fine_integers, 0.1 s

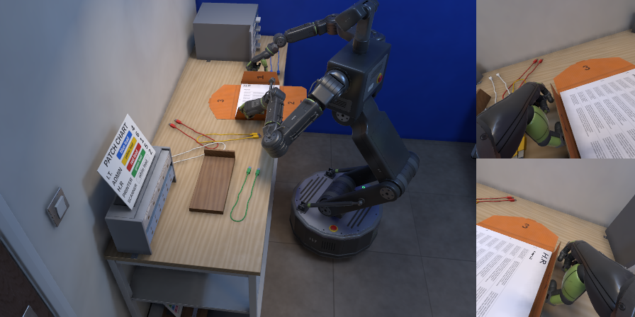R 592 -47 56, -14 37 -92, 88 47 5, 27, tips 16 18 106, 16 76 108, 6 44 74, -10 40 66, -21 39 60. L 418 243 54, 27 -29 -92, -82 -57 -6, 28, tips 16 -17 107, 16 -76 107, 6 -44 74, -10 -41 66, -22 -39 60. Base. Camera -575 1599 1351, 45 -56 -69, -80 -60 -4
59187,-4718,5616,-14283,-24095,-3569,2739,1646,1763,10638,1609,7623,10766,565,4380,7430,-962,4017,6593,-2122,3930,5986,41794,24255,5436,26100,-13769,5805,2804,1623,-1685,10658,1622,-7617,10733,627,-4362,7427,-993,-4057,6617,-2176,-3903,5973,0,0,0

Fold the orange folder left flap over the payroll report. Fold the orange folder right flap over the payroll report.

57767,-2638,5804,-14064,-24983,-2907,2817,1738,1651,10643,1598,7616,10769,563,4381,7440,-1047,4028,6641,-2101,3940,5992,42984,22004,5719,26236,-14555,4732,2830,1718,-1609,10630,1578,-7538,10755,628,-4363,7482,-1006,-4076,6580,-2134,-3832,5973,-8,11,-1
